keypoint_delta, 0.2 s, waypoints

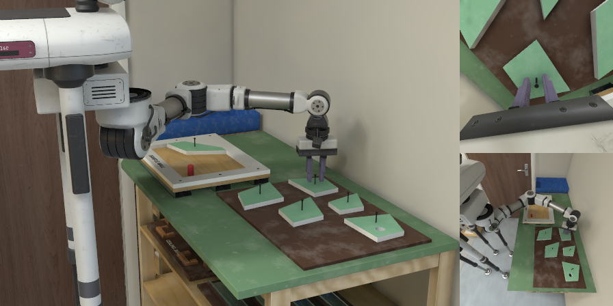R 247 685 1870, 0 100 1, -99 0 -11, 24. Base. Camera 729, 0 31 95, 100 1 0

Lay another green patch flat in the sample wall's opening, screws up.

R500500500476499497524499503 B499500500
